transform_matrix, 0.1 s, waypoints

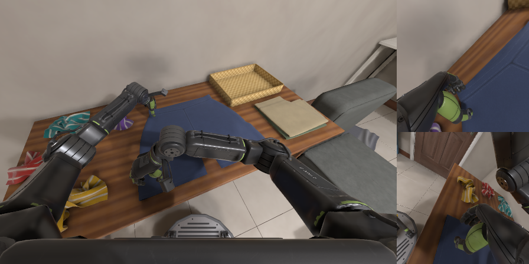R 272 167 854, -1 -1 -100, -14 99 -1, 38, tips 16 23 123, 21 74 125, 4 78 125, -12 80 122, -27 82 109. L 671 244 807, 0 -1 -100, -98 -18 0, 49, tips 15 -15 124, 21 -79 126, 4 -79 125, -12 -79 122, -27 -81 109. Base. Head 0 52. Camera 99 2 1351, 61 0 -79, 0 -100 0
right matrix: -0.990 -0.140 -0.009 0.272 -0.140 0.990 -0.009 0.167 0.010 -0.007 -1.000 0.854; gripper: 0.038; thumb: 0.016 0.023 0.123; index: 0.021 0.074 0.125; middle: 0.004 0.078 0.125; ring: -0.012 0.080 0.122; little: -0.027 0.082 0.109
left matrix: 0.179 -0.984 -0.003 0.671 -0.984 -0.179 -0.006 0.244 0.005 0.004 -1.000 0.807; gripper: 0.049; thumb: 0.015 -0.015 0.124; index: 0.021 -0.079 0.126; middle: 0.004 -0.079 0.125; ring: -0.012 -0.079 0.122; little: -0.027 -0.081 0.109
base: 0.000 0.000 0.000
head: 0.000 0.906

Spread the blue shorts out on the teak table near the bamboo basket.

right matrix: -0.981 -0.192 -0.010 0.258 -0.192 0.981 -0.002 0.187 0.010 0.000 -1.000 0.822; gripper: 0.048; thumb: 0.015 0.015 0.124; index: 0.021 0.078 0.125; middle: 0.004 0.079 0.125; ring: -0.012 0.079 0.122
left matrix: 0.173 -0.985 -0.003 0.671 -0.985 -0.173 -0.005 0.243 0.004 0.004 -1.000 0.808; gripper: 0.048; ring: -0.012 -0.080 0.122
head: 0.002 0.905
